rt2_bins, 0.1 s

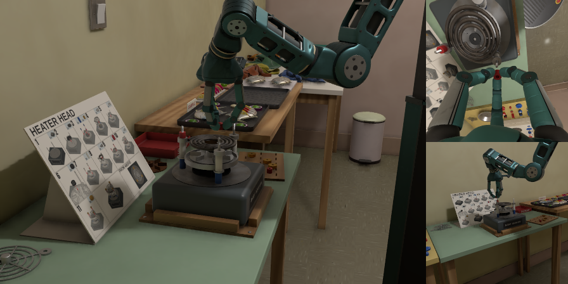R 473 -114 236, 0 0 -100, -7 100 0, 10, tips 0 -13 152, 12 7 152, -11 6 152. Base. Camera 908 832 517, -39 -87 -30, -91 40 1

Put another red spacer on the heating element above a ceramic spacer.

0 127 127 124 128 128 128 255 128 128 128 128 128 128 128 128 128 128 128 128
